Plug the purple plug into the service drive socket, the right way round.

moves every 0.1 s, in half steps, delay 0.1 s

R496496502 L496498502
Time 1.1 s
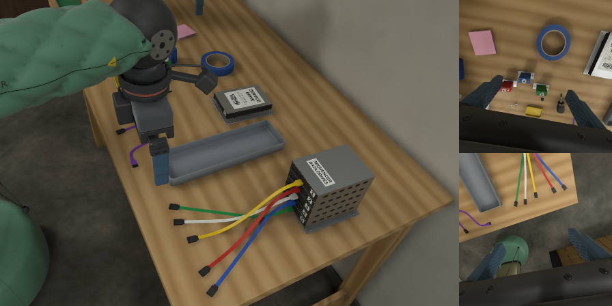C546 R480614353500600500536500407110e383551269 L485633523500600500536500407110e370593576

R496496500
R496496498500502500500 L498496500
R496498494500504500500 L498496500
R494500488500506500500
R494502482500508500500
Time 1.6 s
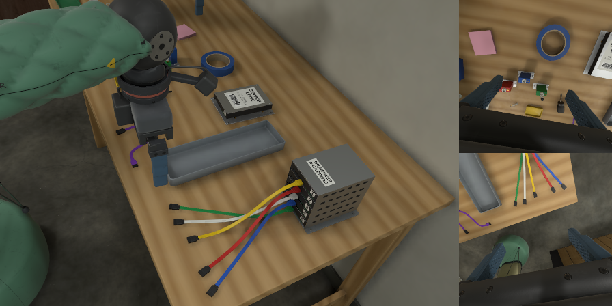C546 R480614352500600500535500406110e383551269 L485633523500600500536500407110e370593576

R492504478500510500500
R490506474500512500500
R488508472502514500500
R488510468502518500500
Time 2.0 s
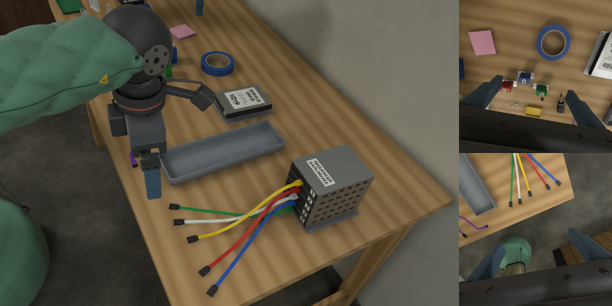C546 R478616347500600501528501404110e381554266 L485633523500600500536500407110e370593576

R486514464502520502500
R486516464500520502500
R484520464500522502500
R482522464502524502500
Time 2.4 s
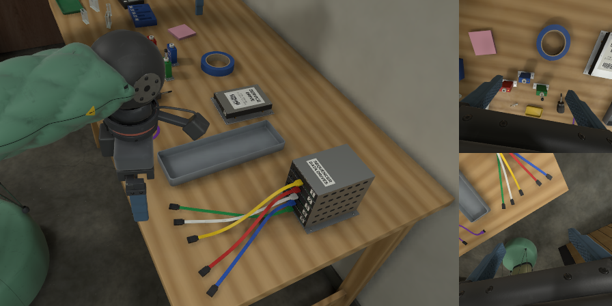C546 R477619341499600502516502401110e377560261 L485633523500600500536500407110e370593576

R480526464502526502500e494542478
R482530464502526502500e496546478
R480536466502526504500e498548480
R480538470502528504500e498546482
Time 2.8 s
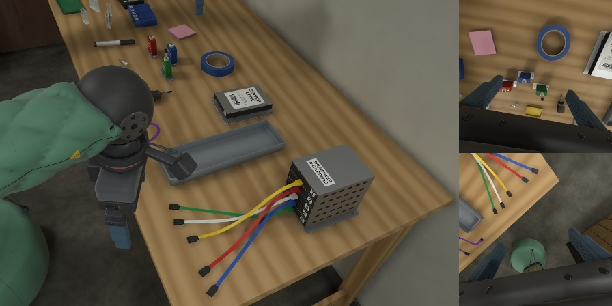C546 R473627332498600504495504400110e373570254 L485633523500600500536500407110e370593576

R478540476502528506500e498550482
R478542482502528506500e502554484
R478546486502528506500e504558486
R480548492504528506500e502558486
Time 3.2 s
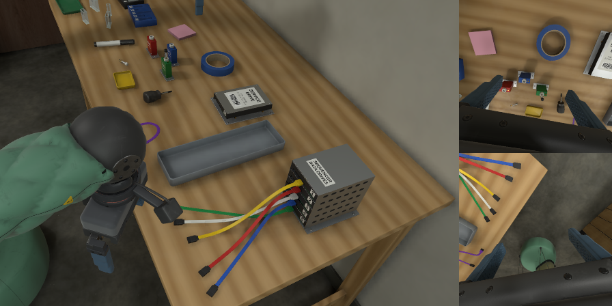C546 R470636328495600507475505403110e370582249 L485633523500600500536500407110e370593576

R480550498502526506500e508562490
R480550508502526506500e518574494
R480552516502526506500e520588494
R484550524502524506500e528602498
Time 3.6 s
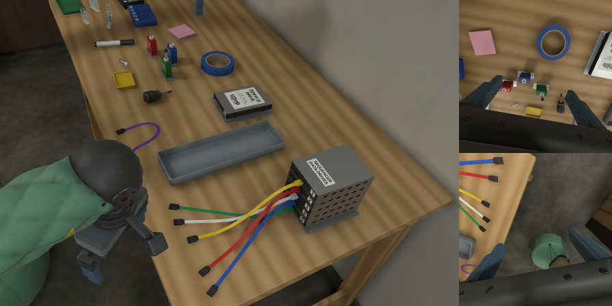C546 R467647328492599511456506410110e370593246 L485633523500600500536500407110e370593576

R486550532500524508500e538612504
R488550542500524508500e544620510
R488546546500522506500e542616512
R488542554500520506500e546616518
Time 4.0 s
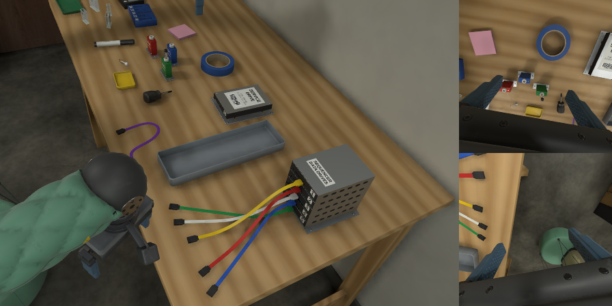C546 R465658335489599512441504419110e374607246 L485633523500600500536500407110e370593576

R490536560500518504500e550606526
R490534570500518504500e554600532
R492534576498518504500e560594538
R494524572496518504500e558578540
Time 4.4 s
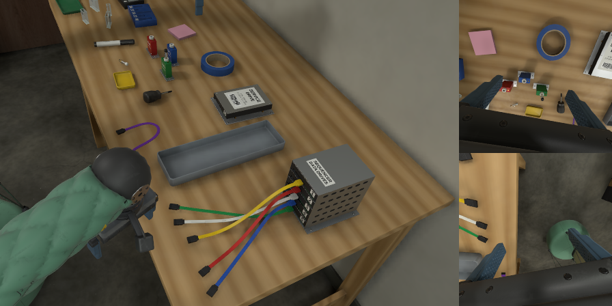C546 R463666348487598514431501428110e381624249 L485633523500600500536500407110e370593576

R492520576496516504500e560570544
R490514576496514502500e560554546
R490512578496512500500e560548548
R492508578496512500500e560546550
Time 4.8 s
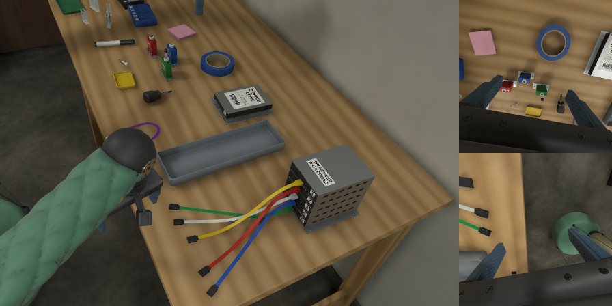C546 R462671363486598512423497436110e391635257 L485633523500600500536500407110e370593576

R492504578496512498500e560540554
R490500576494510498500e558534552
R488496574494510498500e558526554
R488494572494510496500e556522554
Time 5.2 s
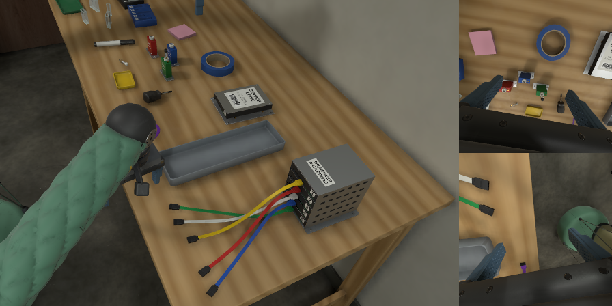C546 R461672379488599509418495442110e402642266 L485633523500600500536500407110e370593576

R488492568494510496500e552516550
R488492564496508494500e550514554
R488490560496506494500e546512550
R488490554494506494500e544506548
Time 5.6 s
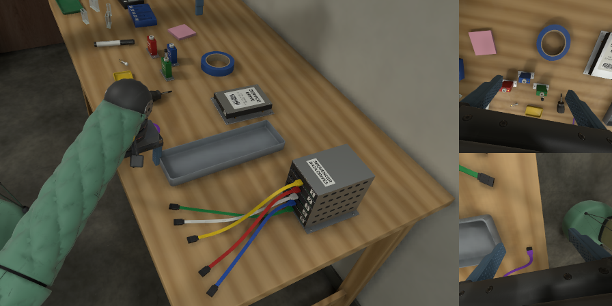C546 R459671393492599506415496448110e412644276 L485633523500600500536500407110e370593576

R488488552494506494500e544500548
R490486548496506496500e538500542
R490486542496506496500e534502540
R490488538496506494500e530502536
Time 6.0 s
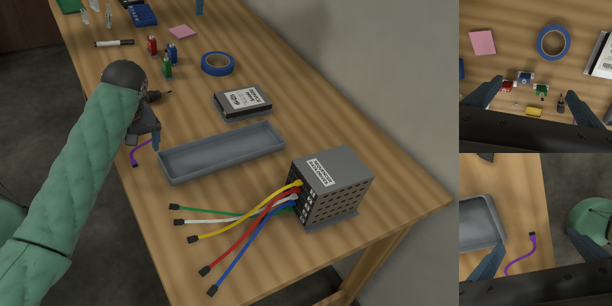C546 R457670403495600503412497452110e420644284 L485633523500600500536500407110e370593576

R490490532e526500534
R490490528498504496500e522502528
R492490522498504496500e520500528
R492494518e516502524
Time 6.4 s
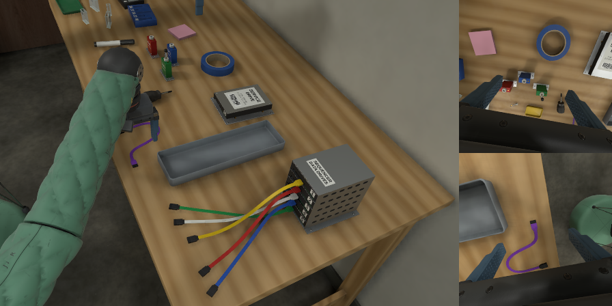C546 R455668409498600501411499455110e425643290 L485633523500600500536500407110e370593576

R494494514e512502518
R496494510500500498500
hold
hold
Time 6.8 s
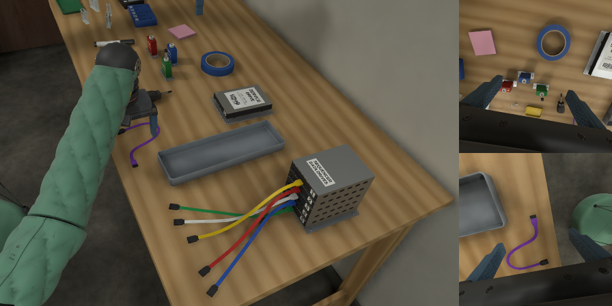C546 R455667411500600500411500455110e427642292 L485633523500600500536500407110e370593576

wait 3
R496494502
hold
hold
R496496500
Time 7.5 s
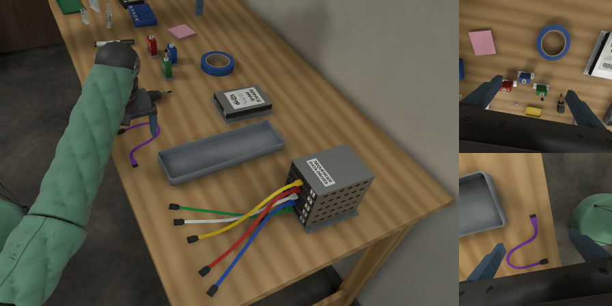C546 R454667412500600500411500455110e427642292 L485633523500600500536500407110e370593576

hold
R498496500500500500460
R498500500500500500460
R498506498500500500460
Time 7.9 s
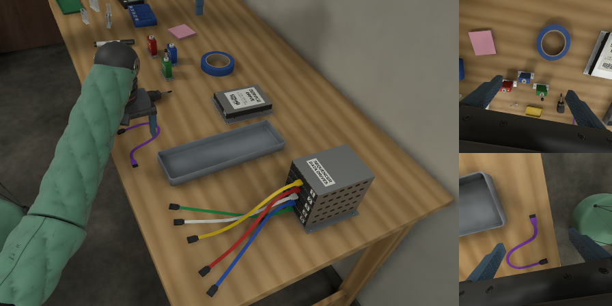C546 R454667411500600500411500455110e427642292 L485633523500600500536500407110e370593576

R500514496498500500460
R500520496498500500460
R500526496500498498477
R500530496
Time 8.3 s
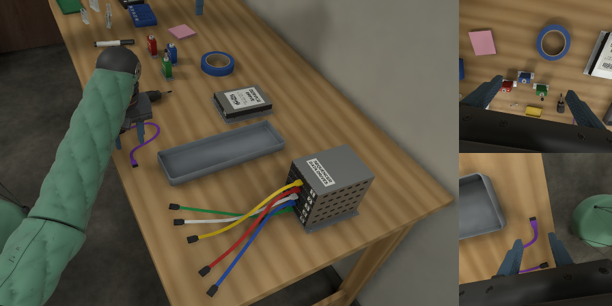C546 R455670411499600500411499455034e426643292 L485633523500600500536500407110e370593576

R500532496500498500500
R498530498
R498526498500498500500
R498522500
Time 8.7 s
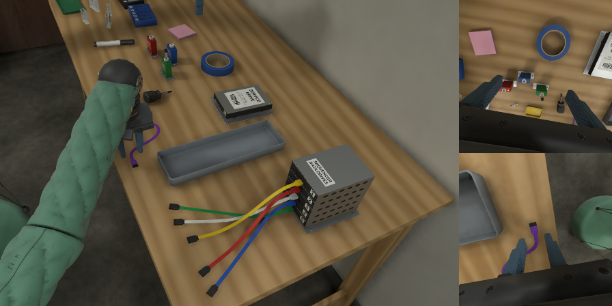C546 R455676410500600500411500454032e424645290 L485633523500600500536500407110e370593576

R498518500
R498514502
R498506500
R498502502
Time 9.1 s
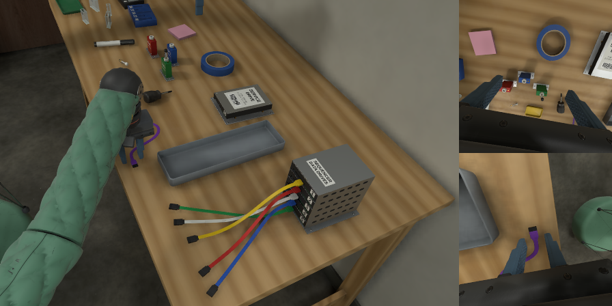C546 R455682409500600500411500454032e423647289 L485633523500600500536500407110e370593576

hold
hold
R498496500500500500492
R498498498
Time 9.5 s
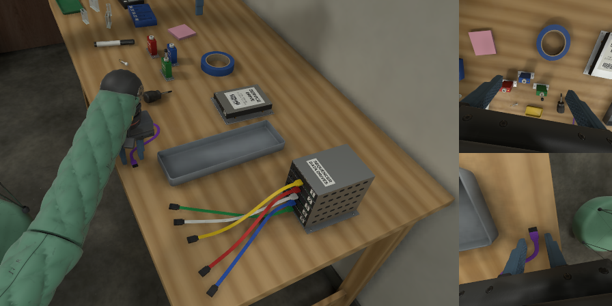C546 R455682410500600500411500454032e423647289 L485633523500600500536500407110e370593576

R500500496500502500500
hold
R500500498
R498500498
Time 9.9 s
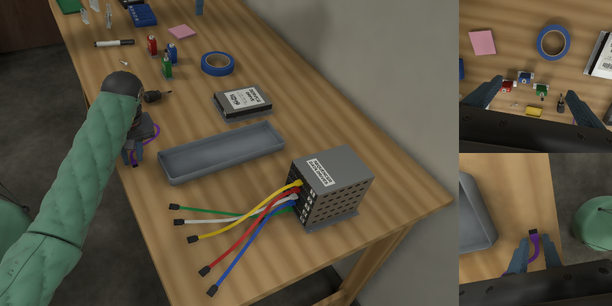C546 R455683409500600500411500454024e423647289 L485633523500600500536500407110e370593576

R498502498
R498500498
R498500498
R498500498
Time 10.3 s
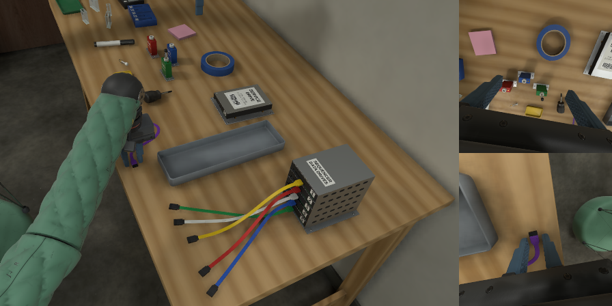C546 R456684408500600500411500454024e423647288 L485633523500600500536500407110e370593576

R498496500
hold
R498498502
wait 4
R496496502500500500476
hold
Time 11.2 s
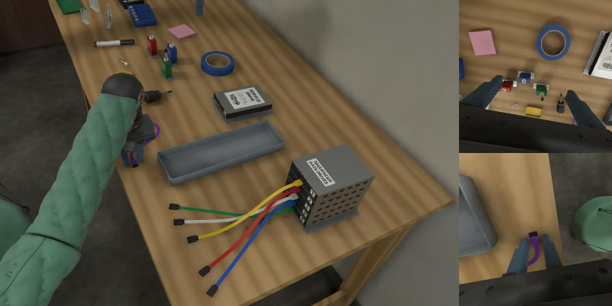C546 R456684408500600500411500454024e422647288 L485633523500600500536500407110e370593576

hold
hold
hold
hold
R500484502
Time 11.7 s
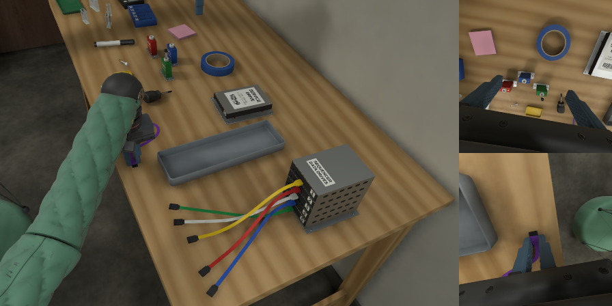C546 R455684408500600500411500454013e423647288 L485633523500600500536500407110e370593576

R504470508500496498500
R514458522500486498500
R524458536500476500500
R536464554498462500500
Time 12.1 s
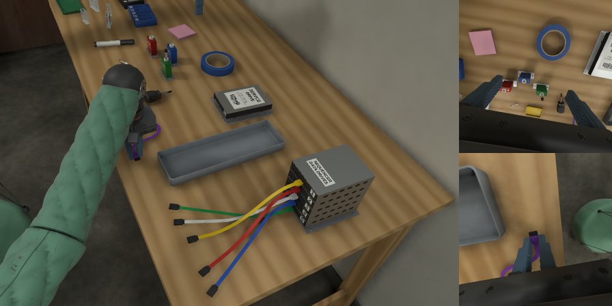C546 R458678411500600500414500449013e424646291 L485633523500600500536500407110e370593576

R546472564498450500500
R550482570500442500500
R550490568500438500500
R546498564500438498500
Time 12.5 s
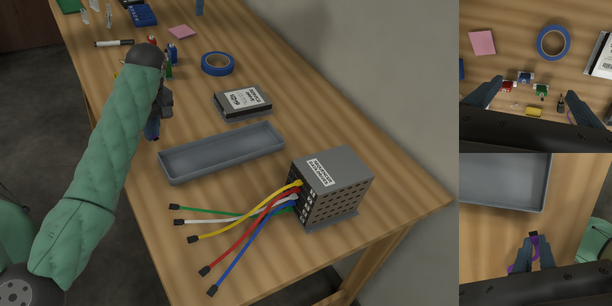C546 R467674424499600499438499422013e433647304 L485633523500600500536500407110e370593576

R544498562502436498500e534498570
R544500560502438498500e532496570
R546504560500438500500e530498570
R548508564500436500500e530500576
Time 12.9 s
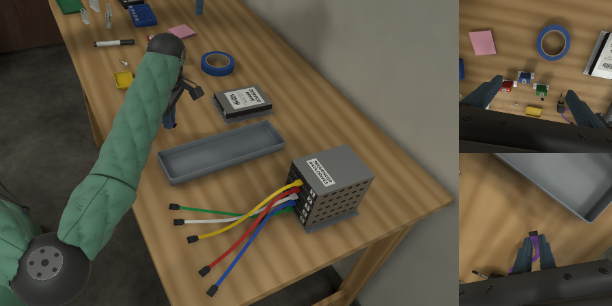C546 R477674437500600500478500402013e440646317 L485633523500600500536500407110e370592576

R550512564500438500500
R554512564500442498500
R554514562500446498500
R552514556502456498500
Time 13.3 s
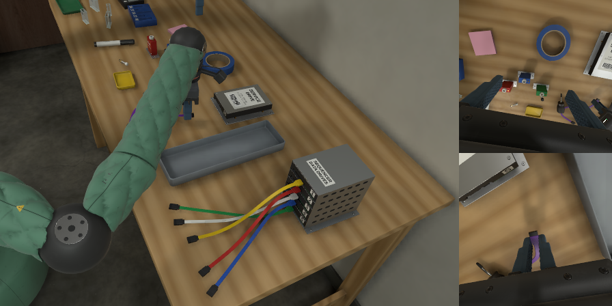C546 R487677448499600499516499401013e445645331 L485633523500600500536500407110e370592576

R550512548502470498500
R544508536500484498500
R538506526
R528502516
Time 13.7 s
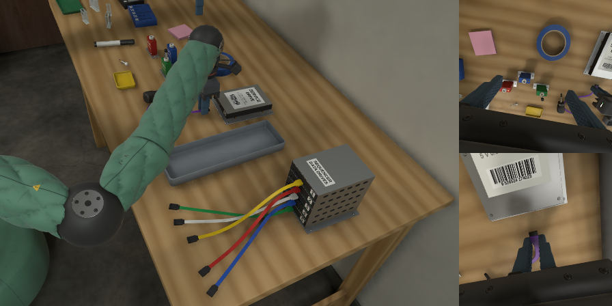C546 R498680459500600499539499408013e448645343 L485633523500600500536500407110e370592576

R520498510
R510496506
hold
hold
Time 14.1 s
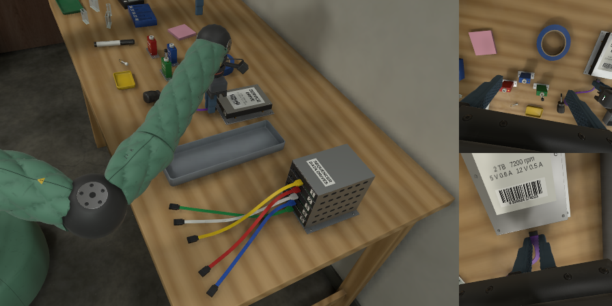C546 R502681461500600499539499408013e449644347 L485633524500600500536500407110e370592576

hold
R500498502502500496500e502500510
R502498506504500492500
R504496506504500492500
hold
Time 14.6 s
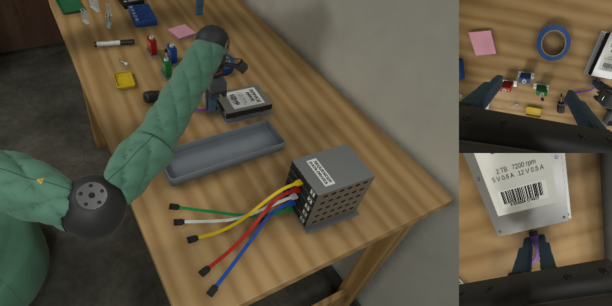C546 R503681462504600501539500408013e449644347 L485633523500600500536500407110e370592576

R502496502
R500496500500500498500
R498496500
hold
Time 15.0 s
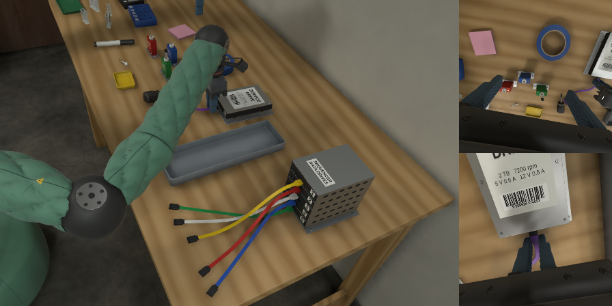C546 R504681462505600502539499408013e449644346 L485633523500600500536500407110e370592576

hold
R500496502
R502496504
R504496504
R504498504
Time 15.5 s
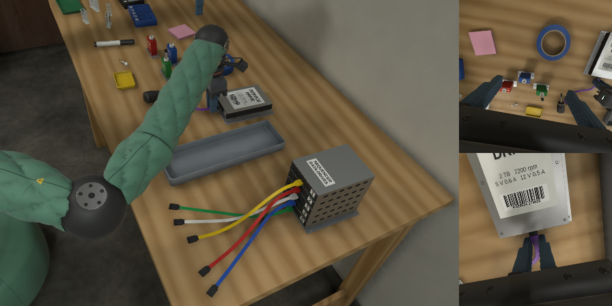C546 R504681462505600502539499408013e449644347 L485633523500600500536500407110e370592576

R504496502
R504496502
R502498502
hold
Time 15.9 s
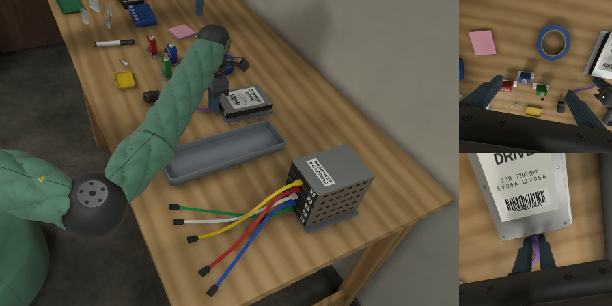C546 R505681463505600502539500408013e449643348 L485633523500600500536500407110e370592576

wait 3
R502496502
R504496502502500498500
R506496502
R508496504
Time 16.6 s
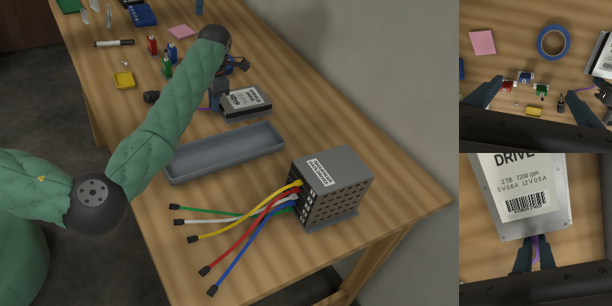C546 R505681463505600502539500408013e450644348 L485633523500600500536500407110e370593576

R510496504
R510496504502502496500
R510496504
R508496504
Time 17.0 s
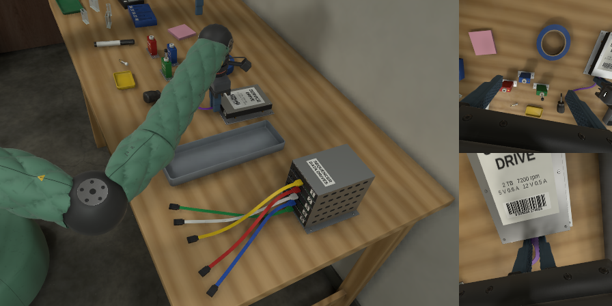C546 R506681463505600502539500408013e450644349 L485633523500600500536500407110e370593576

hold
hold
hold
hold
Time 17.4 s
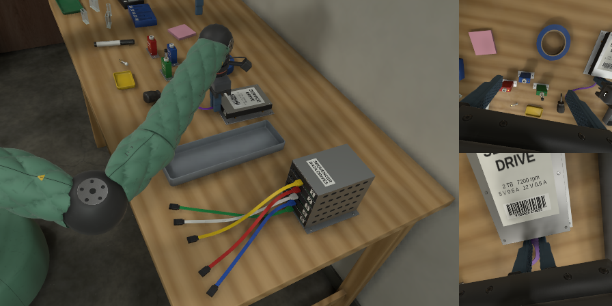C546 R506681463505600502539500408013e450644349 L485633523500600500536500407110e370593576

R504496502
R500496500500500498500
R496496500
R496496500500500500500
hold
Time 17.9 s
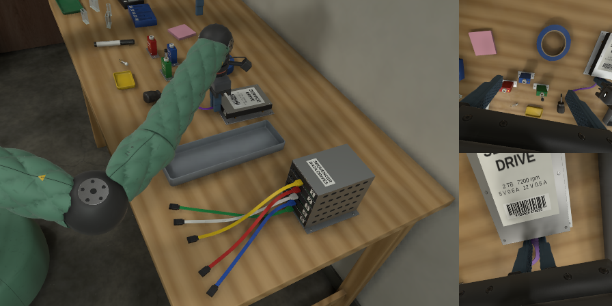C546 R506681463505600502539499408013e450643349 L485633524500600500536500407110e370593576

hold
hold
hold
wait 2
R494494500500500500517
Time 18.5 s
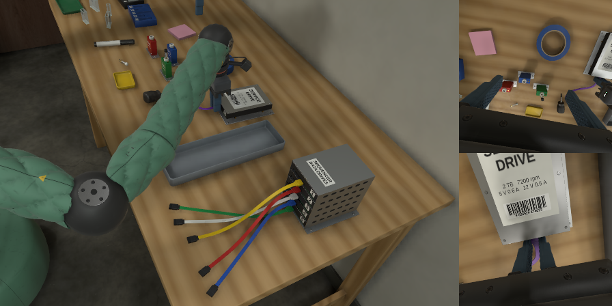C546 R506681463505600502539500408013e450644348 L485633523500600500536500407110e370592576

hold
hold
R496496498
R498492498500500500510
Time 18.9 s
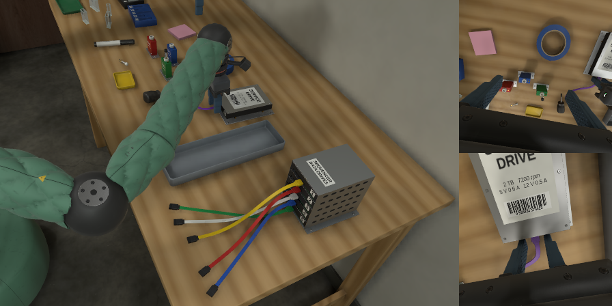C546 R506680463505600502539500408030e450643348 L485633523500600500536500407110e370592576

R498480498
R496460500
R492444498
R486430498e506472508
